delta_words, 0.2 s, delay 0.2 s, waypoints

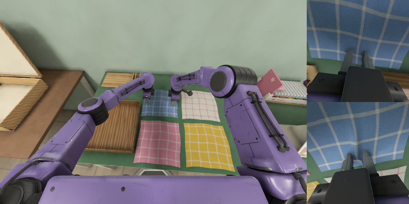R 144 669 468, 0 100 0, 11 0 99, 28. L -39 669 487, -1 100 0, -11 0 -99, 25. Base. Head 0 55. Camera 682, 0 82 57, 100 0 0

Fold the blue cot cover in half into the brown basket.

R down 3 away 1 tipaway 0 close 4 L down 2 away 1 tipaway 0 close 6 E502500
